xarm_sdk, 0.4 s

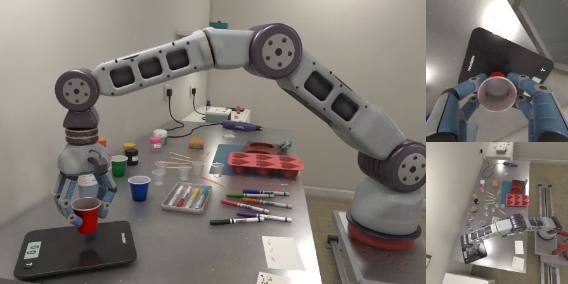R 960 278 87, -1 0 -100, 60 80 0, 33, tips 19 -24 147, 18 25 147, -18 24 147, -18 -24 147. Base. Camera 605 890 423, 15 -95 -26, -98 -17 5
arm.set_servo_cartesian([959.9, 278.0, 86.6, -179.8, -0.3, 143.2])
arm.set_gripper_position(220)
arm.move_thumb(18.6, -23.6, 146.8)
arm.move_index(18.4, 25.0, 147.1)
arm.move_middle(-18.4, 24.2, 146.5)
arm.move_ring(-18.4, -23.9, 146.6)
base.move(0.0, 0.0, 0.0)

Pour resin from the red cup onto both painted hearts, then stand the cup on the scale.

arm.set_servo_cartesian([959.8, 277.6, 83.1, -179.8, -0.3, 143.2])
arm.set_gripper_position(120)
arm.move_thumb(18.4, -19.1, 145.7)
arm.move_index(18.4, 19.8, 145.8)
arm.move_middle(-18.4, 17.8, 145.0)
arm.move_ring(-18.4, -18.5, 145.4)
